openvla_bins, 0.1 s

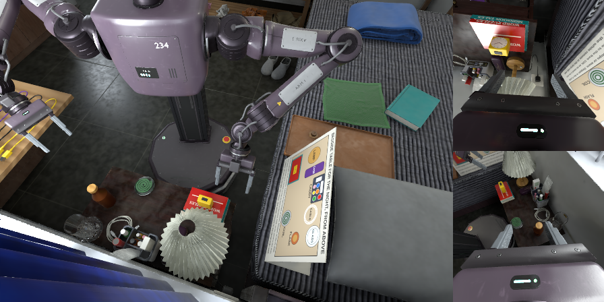R -535 -33 749, 57 73 38, -60 69 -41, 70. L 21 120 834, -16 89 42, 95 25 -16, 100. Base. Camera 973, -1 -51 -86

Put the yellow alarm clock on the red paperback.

128 128 128 128 128 128 161 132 126 126 128 128 128 231 128 128 128
